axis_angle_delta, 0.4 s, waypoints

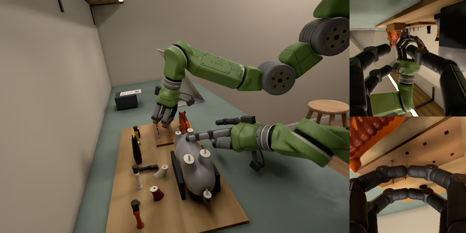R 596 -418 51, 28 -22 -93, 62 78 0, 0, tips 19 -8 130, 18 7 130, -18 6 129, -18 -5 129. L 494 -216 79, 37 -90 -22, 93 37 7, 21, tips 18 4 145, 18 -33 147, -18 -33 146, -18 107 125. Base. Camera 733 260 359, -24 -89 -38, -94 31 -12

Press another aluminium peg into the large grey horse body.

right position: 0.1 0.0 0.4; rotation: 0.38 0.92 -0.08 0.2; thumb: 0.0 0.9 -0.6; index: 0.0 -1.4 -0.9; middle: 0.0 -1.2 -0.7; ring: 0.0 1.3 -0.8
left position: -0.2 0.1 -1.3; rotation: -0.34 0.94 0.07 4.4; gripper: 2.2; thumb: 0.0 0.0 0.0; index: 0.0 0.0 0.0; middle: 0.0 0.0 0.0; ring: 0.0 0.0 0.0
base: 0.0 0.0 0.0
